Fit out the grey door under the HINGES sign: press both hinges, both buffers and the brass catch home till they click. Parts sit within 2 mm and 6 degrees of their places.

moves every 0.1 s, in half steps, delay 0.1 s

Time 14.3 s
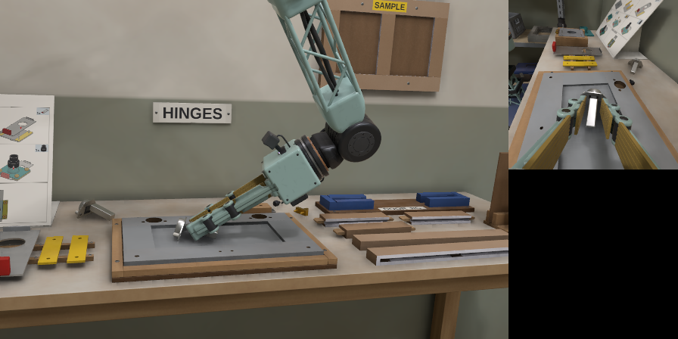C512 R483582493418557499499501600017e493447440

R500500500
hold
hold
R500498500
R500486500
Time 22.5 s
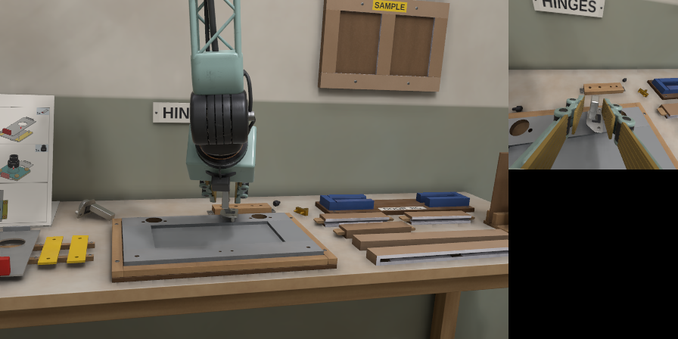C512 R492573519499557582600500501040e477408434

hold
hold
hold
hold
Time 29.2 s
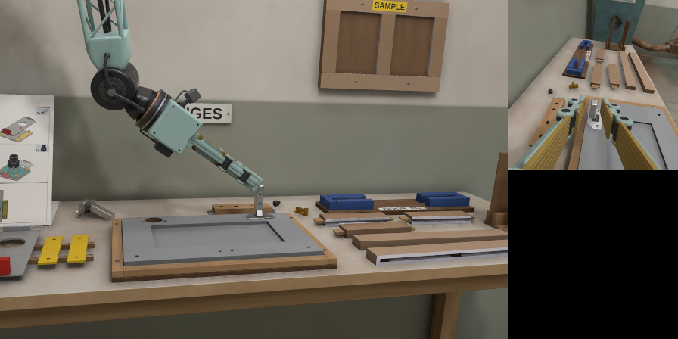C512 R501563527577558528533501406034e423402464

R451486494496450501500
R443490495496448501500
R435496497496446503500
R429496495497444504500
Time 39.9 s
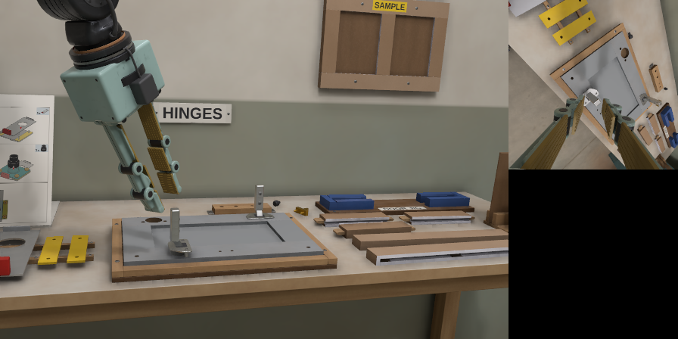C512 R468557461523590536545457578040e440363419

R510502497516514530500
R510504497518514530500
R512506496518514532500
R512506496519516534500
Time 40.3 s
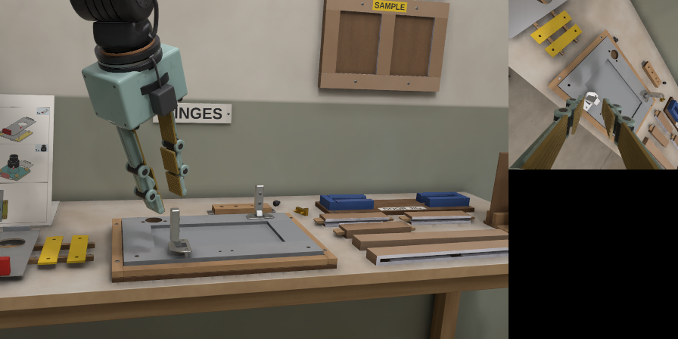C512 R470557460509589544562460567040e451365411

R512506498523518537500
R512508498526522543500
R514514498529524549500
R512514500531524552500
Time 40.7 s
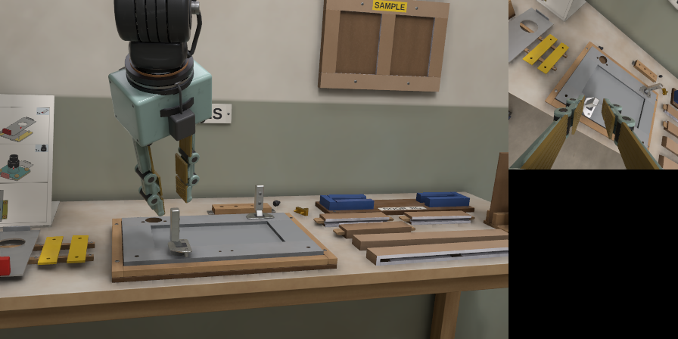C512 R473559460493581558582472550040e469373404

R510516503533526554500
R509520505533526552500
R504534514528522541500
R499550522520514530500
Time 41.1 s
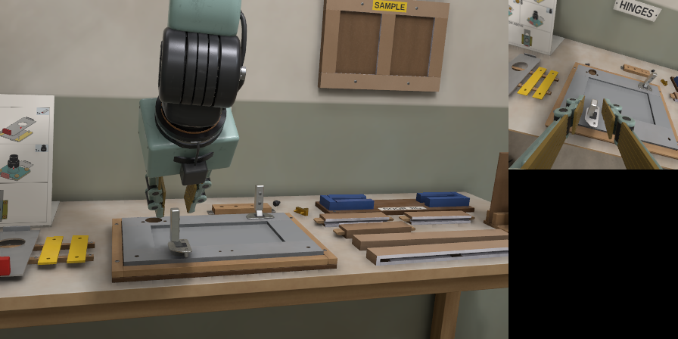C512 R474563461480563575595494530040e491392398

R495554525512508517500
R497544521
R497524510
R499510504
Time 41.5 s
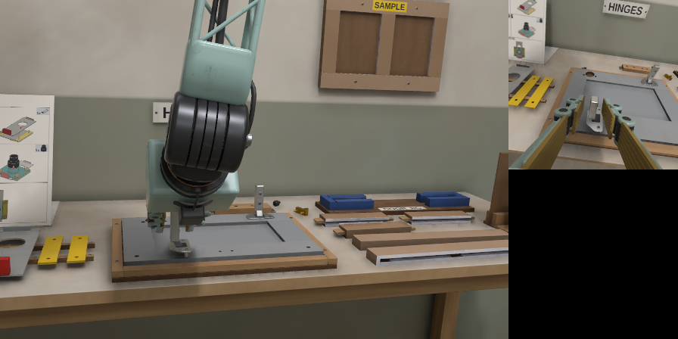C512 R473572466478557579596500527040e499406403

hold
hold
R500504502
R500506502500498500460
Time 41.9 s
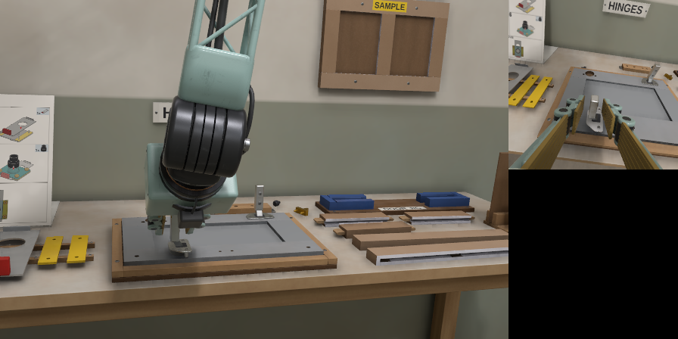C512 R473573466478558579596500527040e499406403

hold
hold
hold
hold
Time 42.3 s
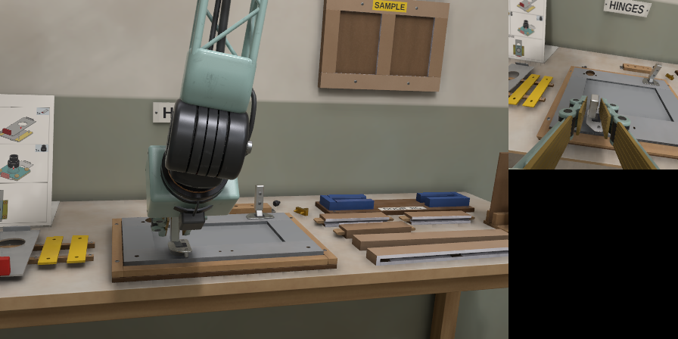C512 R473573466477557579596500528015e499407403

hold
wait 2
R500498502
R500486502
R498474502498504500500
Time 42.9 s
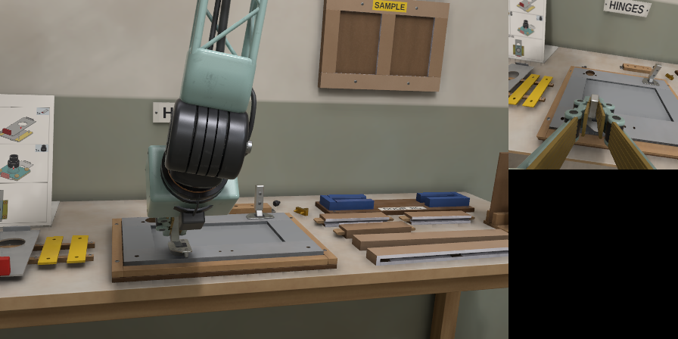C512 R473573466477557579596500528014e499406403

R495464511494520501500
R493462521488536502500
R486468530486544500500
R484476534485544496500
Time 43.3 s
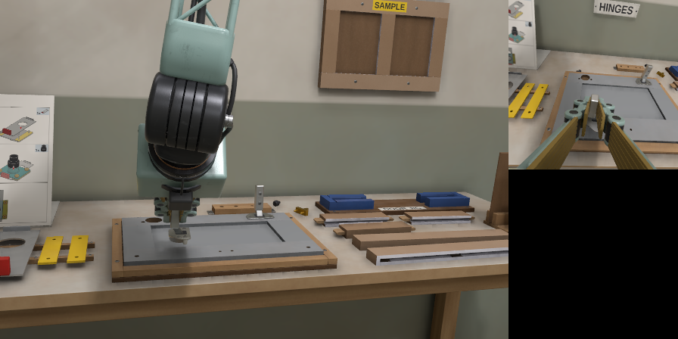C512 R472565470493563578600503507014e486394410

R483484541491540491500
R481486541494536489500
R481490543498534488500
R480492545502532488500
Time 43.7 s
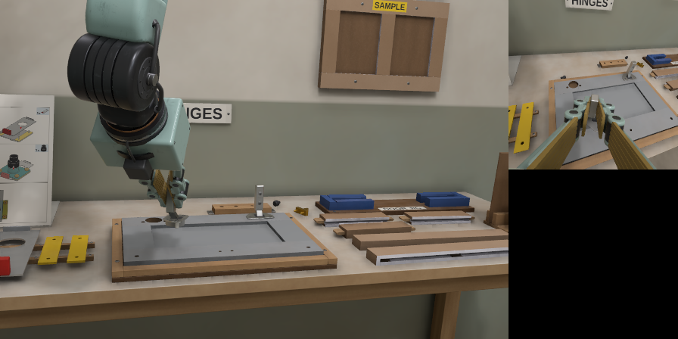C512 R468562478516566573598497481014e466389428

R482494547502530488500
R480496547500530488500
R478496549499532492500
R478500549495532495500
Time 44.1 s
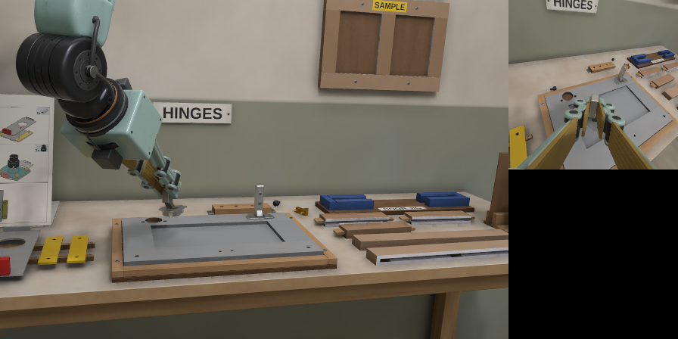C512 R465561487533564570593492464014e444390446

R478502547493534495500
R476502550493536495500
R475504554495538495500
R475508552499542494500
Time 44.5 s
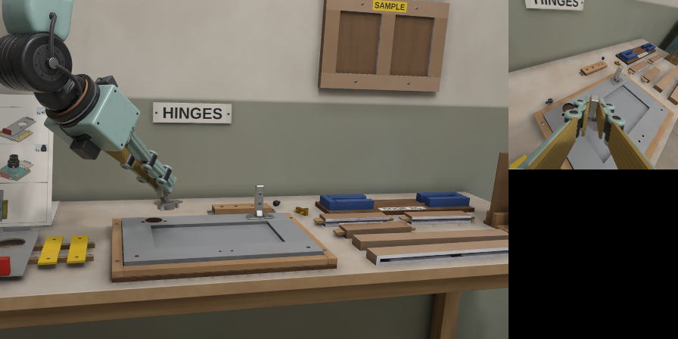C512 R461562497549565558582488444014e419389456

R475510552503546494500
R476514548509550495500
R478518543514556496500
R481522537518556496500
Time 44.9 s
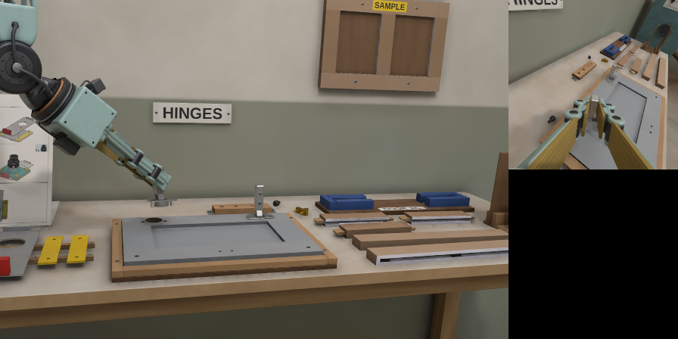C512 R456564509569561539554491417014e396395467

R484528528518554498500
R488530518516540500500
R493528509510522501500
R498522502
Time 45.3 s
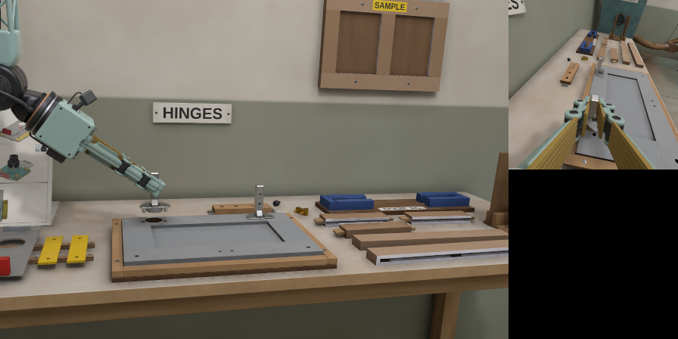C512 R453570513579557522528499404014e385406474

R500510500
R500504500500500502500
R500500500
hold
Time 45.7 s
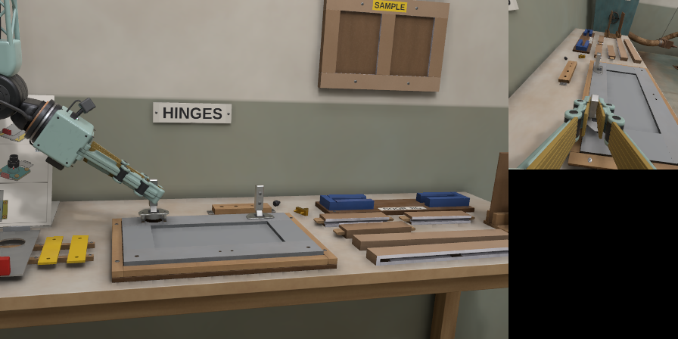C512 R453572513579558522527500404014e385407475

hold
R502504498
R502508498
R500510500
